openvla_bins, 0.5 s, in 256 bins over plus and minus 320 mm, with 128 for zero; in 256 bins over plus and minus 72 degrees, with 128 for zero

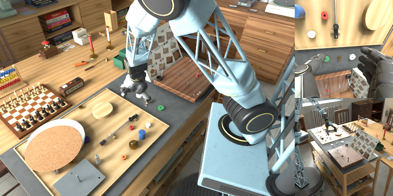R -57 -12 1116, -3 48 87, -75 -58 30, 102, tips 0 -68 176, 30 58 178, 0 57 178, -30 58 178. Base. Camera 1709, -1 -74 -67

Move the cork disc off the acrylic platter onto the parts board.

83 129 94 139 99 126 109 128 133 128 128 121 128 128 121 128 128 121 128 128 128 128
